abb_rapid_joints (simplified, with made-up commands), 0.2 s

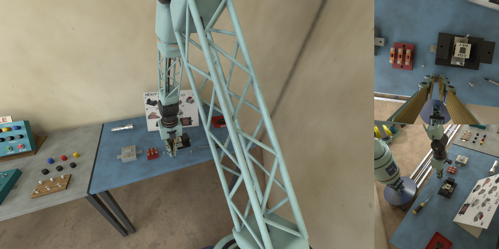R joints -6 36 124 0 19 8, 646 66 39, 0 0 -100, -3 -100 0, 12. Torso joints 143. Base. Head -20 38. Camera 61 180 725, 74 -27 -61, -34 -94 0
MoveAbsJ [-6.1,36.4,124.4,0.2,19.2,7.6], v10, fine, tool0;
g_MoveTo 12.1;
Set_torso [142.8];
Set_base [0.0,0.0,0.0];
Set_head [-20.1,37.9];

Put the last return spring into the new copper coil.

MoveAbsJ [-6.0,35.8,124.2,0.2,20.0,7.6], v20, fine, tool0;
g_MoveTo 0.4;
